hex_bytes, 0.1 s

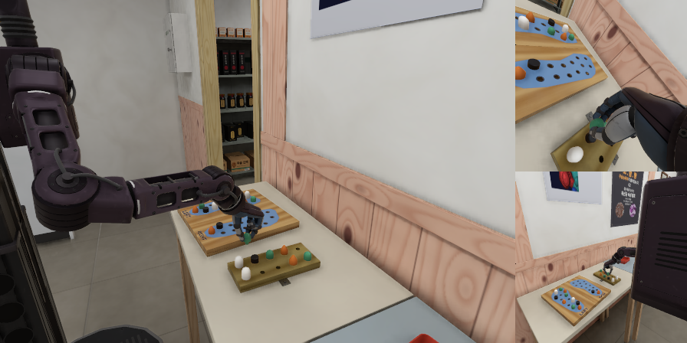R -36 403 649, 0 100 -1, 69 1 72, 12, tips 13 27 105, 20 49 105, 6 52 105, -8 34 50, -18 33 45. Camera 491, -1 33 94, 100 2 0

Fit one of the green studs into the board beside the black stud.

9148378047FE80484AFFF8008008008008008008008008008018067F4800800800
